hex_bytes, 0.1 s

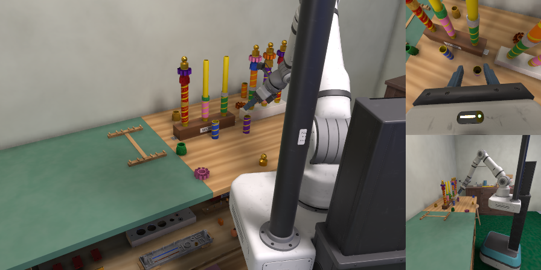R 198 631 1333, -53 77 35, 56 1 83, 47. Base. Camera 1547, 1 50 86, 100 -1 0

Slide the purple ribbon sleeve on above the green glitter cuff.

7C08158438087F57F191F800800800
